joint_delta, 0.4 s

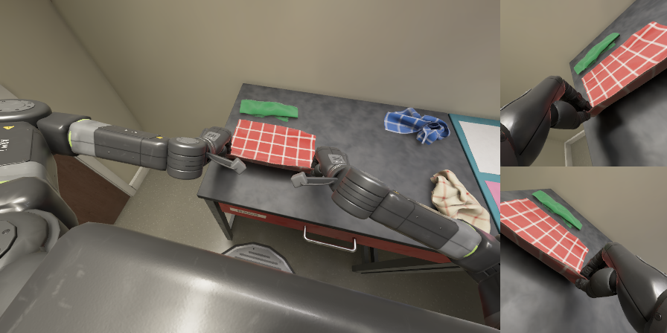R joints 42 42 -67 137 10 -88 71, 381 -98 930, 21 7 -98, 97 12 21, 0, tips 15 39 125, 17 50 125, 4 49 127, -13 47 122, -28 49 109. L joints 72 57 -98 141 15 -82 90, 379 174 930, 21 2 -98, -98 5 -20, 0, tips 13 -43 124, 23 -49 125, 4 -51 126, -13 -47 122, -28 -49 109. Torso joints 332. Base. Head 14 58. Camera 66 17 1409, 50 13 -86, 24 -97 0

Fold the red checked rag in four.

R558503538506639480451500t503522491i502487495m501492496r500501500l500501500 L565539533503651572399500t504479492i496513494m501507496r500500500l500499500 B500500500
